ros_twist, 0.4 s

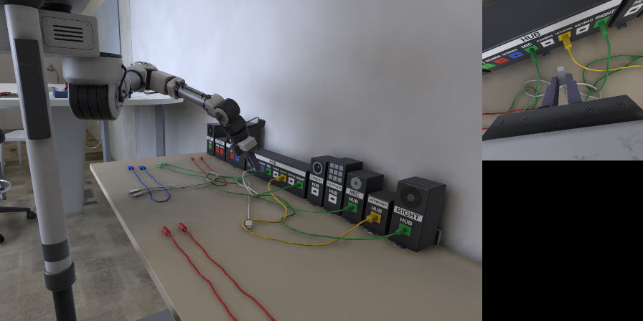R 727 -20 91, 51 -6 -86, -11 -99 0, 16. Base. Camera 120 -846 380, 53 81 -25, 84 -54 4

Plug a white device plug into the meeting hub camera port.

twist: {linear: {x: 0.113, y: 0.026, z: -0.076}, angular: {x: 0.00, y: 0.00, z: 0.18}}
gripper: {position: 0.000}
cmd_vel: {linear: {x: 0.000, y: 0.000}, angular: {z: 0.000}}
